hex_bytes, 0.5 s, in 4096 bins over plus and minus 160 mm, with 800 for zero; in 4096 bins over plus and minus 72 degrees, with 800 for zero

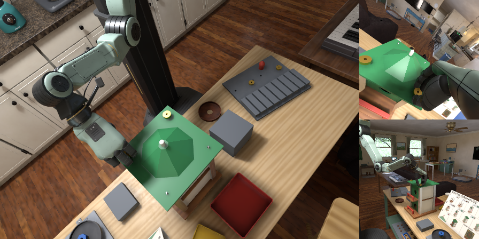R -270 575 249, 1 100 0, 68 0 -73, 18, tips 19 38 149, 31 74 150, 8 75 149, -13 48 79. Base. Camera 915, -15 85 51, 98 18 0

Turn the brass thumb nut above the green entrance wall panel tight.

7FD7FD7FE8087FEB89FE18208C079D7ED79C7DB7F87A67D48008077BF800800800
